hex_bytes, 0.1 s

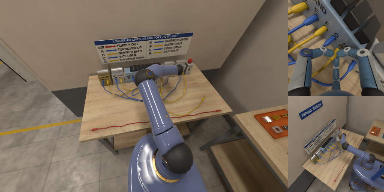R 142 644 734, -33 72 61, 84 -7 53, 10, tips 0 -14 132, 9 5 132, -12 7 132. Base. Head -12 52. Camera 710, 0 79 62, 100 0 0

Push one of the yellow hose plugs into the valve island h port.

8017FD824800800800FFB800800800800800800800800800800800800800800
